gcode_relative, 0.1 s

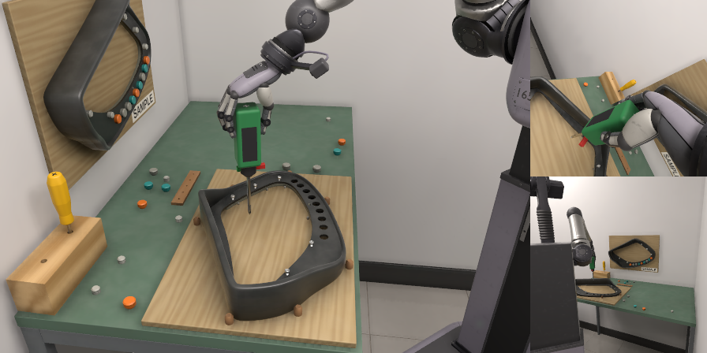R 554 -241 265, 3 -3 -100, 95 -32 4, 37, tips 13 16 104, 18 65 106, 4 66 106, -11 66 103. Base. Camera 904 401 583, -45 -75 -49, -85 52 -1

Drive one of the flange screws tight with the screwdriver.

G91 G1 X-1.7 Y22.4 Z-6.1 A0.3 B0.0 C3.4 S21.6
